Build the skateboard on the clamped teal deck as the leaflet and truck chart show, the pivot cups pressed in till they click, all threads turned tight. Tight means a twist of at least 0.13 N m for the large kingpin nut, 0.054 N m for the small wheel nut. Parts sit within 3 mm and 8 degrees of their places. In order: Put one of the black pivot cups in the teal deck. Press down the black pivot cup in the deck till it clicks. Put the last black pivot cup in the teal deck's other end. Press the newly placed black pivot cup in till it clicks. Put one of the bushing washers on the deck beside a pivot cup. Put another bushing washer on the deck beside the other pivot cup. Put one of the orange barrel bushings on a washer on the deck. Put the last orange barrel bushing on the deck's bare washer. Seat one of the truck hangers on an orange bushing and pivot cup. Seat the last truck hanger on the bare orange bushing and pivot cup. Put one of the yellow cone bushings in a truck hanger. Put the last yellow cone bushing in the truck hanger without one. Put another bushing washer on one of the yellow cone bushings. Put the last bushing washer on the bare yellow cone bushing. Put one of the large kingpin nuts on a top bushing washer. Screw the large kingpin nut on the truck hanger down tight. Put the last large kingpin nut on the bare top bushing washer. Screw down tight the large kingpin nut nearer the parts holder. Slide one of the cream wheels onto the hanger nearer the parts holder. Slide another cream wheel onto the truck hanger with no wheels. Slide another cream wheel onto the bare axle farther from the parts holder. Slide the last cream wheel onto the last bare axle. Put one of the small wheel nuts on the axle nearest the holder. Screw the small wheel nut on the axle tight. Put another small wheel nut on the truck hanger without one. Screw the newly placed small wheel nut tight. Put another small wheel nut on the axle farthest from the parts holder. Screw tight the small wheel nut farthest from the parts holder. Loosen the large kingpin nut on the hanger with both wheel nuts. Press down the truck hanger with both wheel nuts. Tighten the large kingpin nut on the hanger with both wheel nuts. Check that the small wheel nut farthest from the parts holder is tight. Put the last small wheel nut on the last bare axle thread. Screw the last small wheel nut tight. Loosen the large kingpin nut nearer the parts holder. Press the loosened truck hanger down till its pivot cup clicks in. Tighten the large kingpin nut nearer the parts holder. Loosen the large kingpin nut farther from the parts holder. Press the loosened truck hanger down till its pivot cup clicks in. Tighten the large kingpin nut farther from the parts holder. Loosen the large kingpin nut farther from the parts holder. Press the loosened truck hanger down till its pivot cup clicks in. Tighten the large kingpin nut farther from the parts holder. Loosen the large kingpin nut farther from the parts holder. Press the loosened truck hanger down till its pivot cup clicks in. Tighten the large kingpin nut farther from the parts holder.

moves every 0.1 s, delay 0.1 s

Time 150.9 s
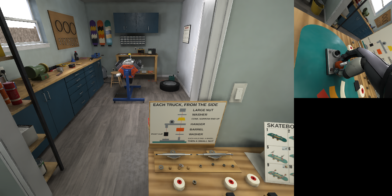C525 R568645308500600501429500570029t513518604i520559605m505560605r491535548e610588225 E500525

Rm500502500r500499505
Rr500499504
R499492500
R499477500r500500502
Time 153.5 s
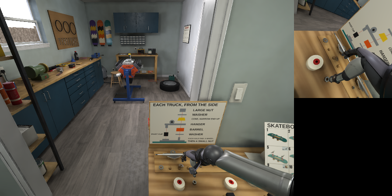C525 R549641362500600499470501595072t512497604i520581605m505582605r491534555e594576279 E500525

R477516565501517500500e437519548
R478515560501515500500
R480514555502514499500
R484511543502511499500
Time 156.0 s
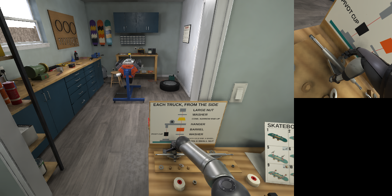C525 R540659395500600500499500600072t512497604i520581605m505582605r491534555e555593301 E500525

Rt500506500m500495500
Ri500495500m500495500
Rt500505500i500495500m500495500
Rt500501500i500494500m500495500
Rt500501500i500499500m501500500
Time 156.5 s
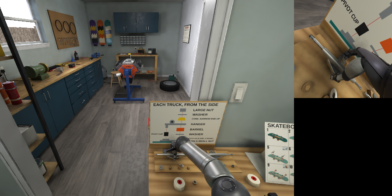C525 R540659395500600500499500600060t513503604i520575605m505576605r491534555e555593301 E500525

Rt500509500i500497500m500497500r500500499
R499499498t501517500i499493501m500494500r500500497
R499498498t501523498i499490500m500490499
R499492498t501520498i499489500
R499485499t501521498i499488500m500489499r500500498
R499476499t501520498i499487500r500500498
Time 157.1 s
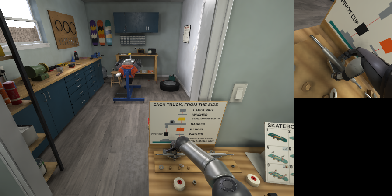C525 R540658394500600500499500600057t513506605i520575605m505575605r491534553e555592301 E500525

R499472499r500500498
R499477498r500500498
hold
R499494499t501521498r500501498
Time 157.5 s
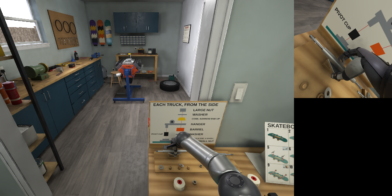C525 R540651394500600500499500600056t513506605i520574606m505574605r491534550e558587301 E500525

hold
hold
Rr500501498
R501495491500504500500e513495497
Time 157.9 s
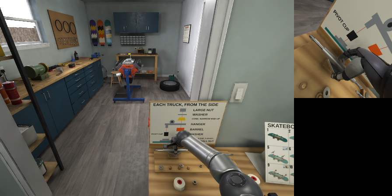C525 R540650394500600500499500600056t513506605i520574606m505574605r491535549e558587301 E500525

R505491476500512500500
R510486462500519500500
R513483449500525500500
R515482441500529500500e542467477
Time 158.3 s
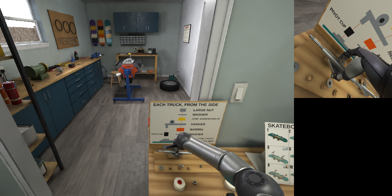C525 R542648387500600500513500599056t513506605i520574606m505574605r491536547e566582298 E500525

R515480437500532500500e538471475
R516479435500533500500e534478475
R516478435500533500500
R517479435500534500500
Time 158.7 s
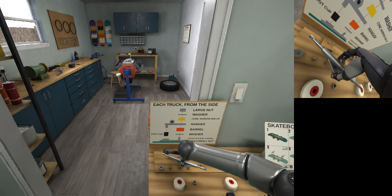C525 R547641367500600501547500589056t513506605i520574606m505574605r491536547e579571291 E500525

R517479435499534500500
R517479435499534499500e521490478
R516480435499533499500
R516481435499533499500
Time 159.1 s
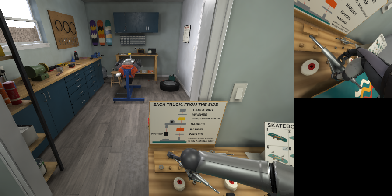C525 R553635346499600501576500565056t513505605i520574606m505574605r491536547e588566283 E500525

R516483434499534500500
R517487433499534500500
R516490436498533500500
R515492440498531499500e515497478
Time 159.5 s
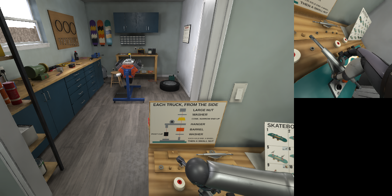C525 R559630325499600502595500531056t513506605i520574606m505574605r491536547e595565275 E500525

R512498451498525499500e509493483
R509505463499519499500e504491489
R505508478499512500500e501493494
R502505489499506500500
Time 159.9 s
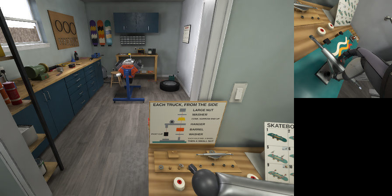C525 R564630309500600502600500504056t513506605i520574606m505574605r491536547e599563269 E500525

hold
hold
hold
hold
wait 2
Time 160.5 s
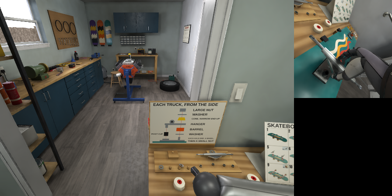C525 R564631308500600501600500501056t513506605i520574606m505574605r491536547e599562268 E500525

R498500500
hold
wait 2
R500502500
R501505500
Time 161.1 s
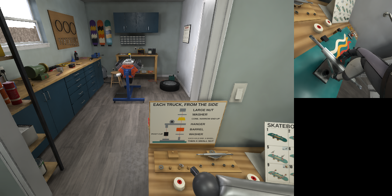C525 R564631308500600501600500501056t513506605i520574606m505574605r491536547e598562269 E500525

R501506500
R500506500
hold
Rt502521498i498488499m501490499
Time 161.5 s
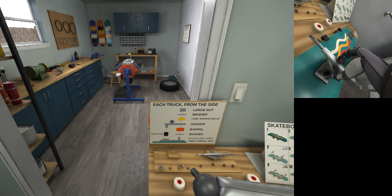C525 R564633308500600500600500501056t513506605i520574606m505574605r491536547e598563269 E500525

hold
hold
R499499499
R499500499500501499500
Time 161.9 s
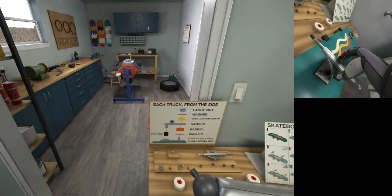C525 R564634308500600501600500501057t513505605i520574605m505574605r491536547e598563269 E500525

R499502499
R499503499
hold
hold
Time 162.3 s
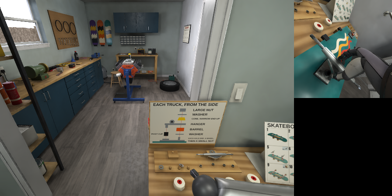C525 R564635308501600500600499500057t513505605i520574605m505574605r491536547e598563270 E500525

hold
hold
R498502499
R498505499
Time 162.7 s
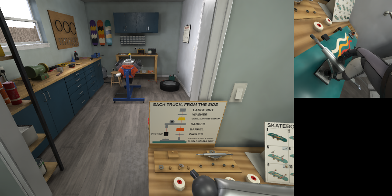C525 R564635308501600500600499500057t513505605i520574605m505574605r491536547e598563270 E500525

R499508499
R499509500
R499509500
R499509500
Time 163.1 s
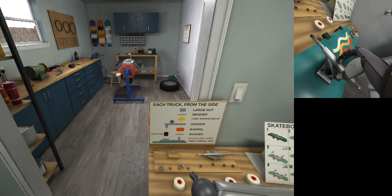C525 R564638308501600500600499500057t513505605i520574605m505574605r491536547e597563271 E500525

R499509500
R499508500
R499505499
R499502499
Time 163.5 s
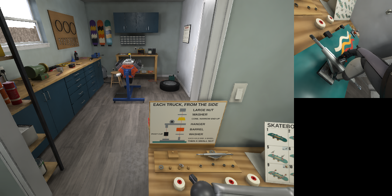C525 R564641308501600500600499500057t513505605i520574605m505574605r491536547e597564273 E500525

hold
hold
Rt500516499i499491500m500493499
Rt500505500i499497500m500497500
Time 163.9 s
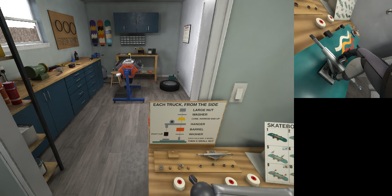C525 R564642308501600501600499500057t513505605i520574605m505574605r491536547e596565273 E500525

Rt500499500i500501500m500501500
Rt500498500i500502500m500502500
Rt500497500i500503500m500504500
R499500500t500496500i500504500m500504500
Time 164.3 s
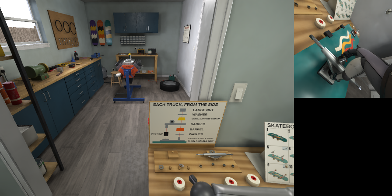C525 R564642308501600501600499500061t513503605i520576605m505576605r491536547e596565273 E500525

Rt500494500i500506500m500506500r500499504
Ri500504500m500504500
Rr500499504
Rr500499505
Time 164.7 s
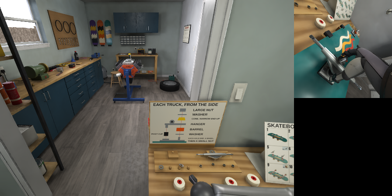C525 R564642308501600501600499500072t513497605i520582605m505582605r491535550e596565273 E500525

R499497499
R499485499r500499504
R499472499e507494488
R499462500e506489486
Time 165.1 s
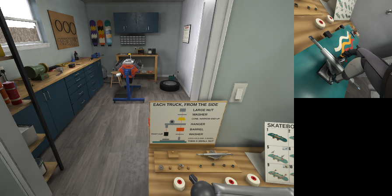C525 R564640308501600500600499500073t513496605i520582605m505582605r491534555e597564272 E500525

R499461500t499501500e504483486
R499471499e500483490
R499484499
R499494499500500500500
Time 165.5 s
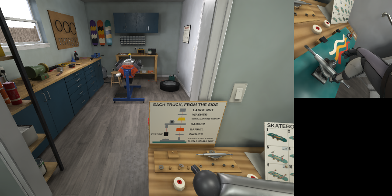C525 R564629308501600501600499500072t513497605i520582605m505582605r491533556e598560268 E500525

hold
hold
hold
B500497500
B501489500
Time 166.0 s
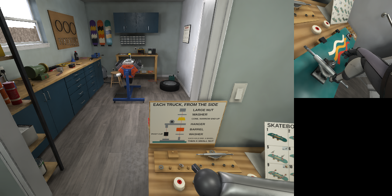C525 R564628308501600501600499500072t512497605i520582605m505582605r491533556e598559268 E500525

B502477500
B503465500
B503454499
B504445499
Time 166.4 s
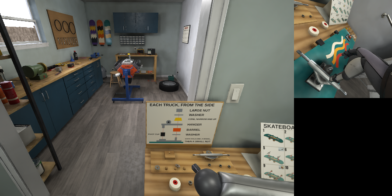C525 R565628308501600501600499500072t512497605i520582605m505582605r491533556e599559268 E500525

B504439499
R500500500 B505435499
B505433499
B505433500
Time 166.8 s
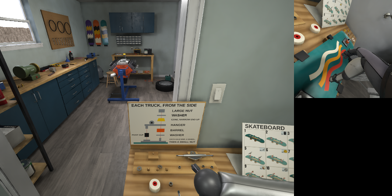C525 R565628308501600501600499500072t512497605i520582605m505582605r491533556e598559268 E500525

B505437500
B504443499
B504451499
B503461500
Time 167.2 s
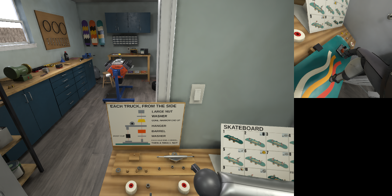C525 R564628308501600501600499500072t512497605i520582605m505582605r491533556e597558268 E500525

B502472500
B501484500
hold
hold
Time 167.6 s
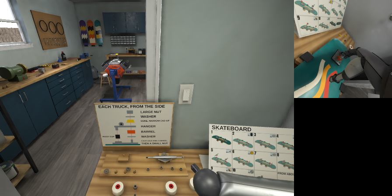C525 R563628308501600501600499500072t512497605i520582605m505582605r491533556e596558268 E500525

hold
hold
hold
hold
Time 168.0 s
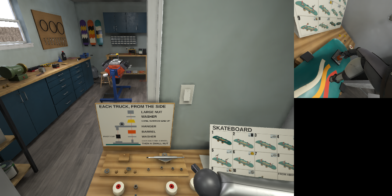C525 R564628308501600501600499500072t512497605i520582605m505582605r491533556e598559268 E500525

hold
hold
R490505520500489500500
R481510540500478500500
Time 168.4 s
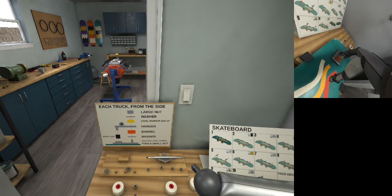C525 R564628308501600501600499500072t512497605i520582605m505582605r491533556e598559268 E500525

R474514556500469500500
R470515561500466500500e473499533
R470516562500465500500e475504530
R471516562500465500500e476507528
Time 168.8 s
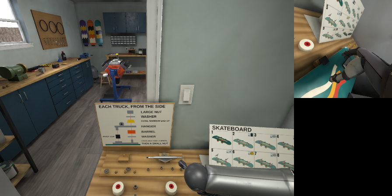C525 R558632323500600500596499528072t512497605i520582605m505582605r491533556e590557277 E500525

R471516562500465500500e476508526
R471515562501465500500e476509524
R470515563501465500500e476512523
R470515563501465501500e476515522
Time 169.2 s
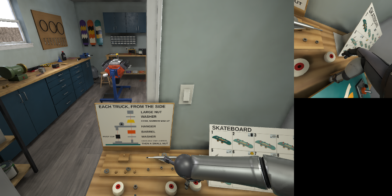C525 R548638343501600500578500563072t512497605i520582605m505582605r491533556e582559286 E500525

R471515562501465501500e475518522
R471515562501465500500e473521522
R471515562501465500500e471526522
R470515562501465500500
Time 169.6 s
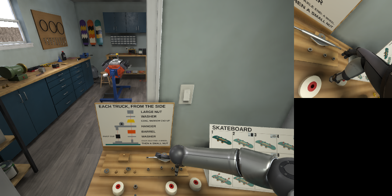C525 R538643364500600499547501588072t512497605i520582605m505582605r491533556e573564293 E500525

R471516561501465501500
R473515557501468501500
R481511541502477501500
hold
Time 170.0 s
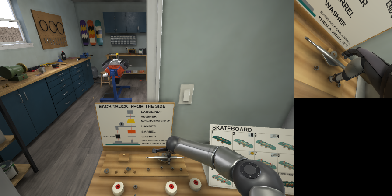C525 R529649384500600498510502599072t512497605i520582605m505582605r491533556e561575300 E500525

R496501507
hold
hold
hold
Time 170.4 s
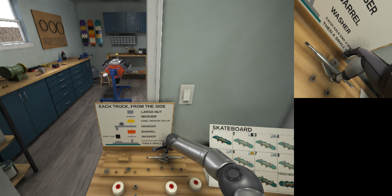C525 R526650389500600500499500600072t512497605i520582605m505582605r491533556e557581302 E500525

R498509499500499500500
R498518499
R498524499
R498521499
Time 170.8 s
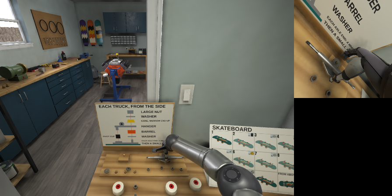C525 R526653389499600500499500600072t512497605i520582605m505582605r491533556e556582302 E500525

R499514499
hold
hold
hold
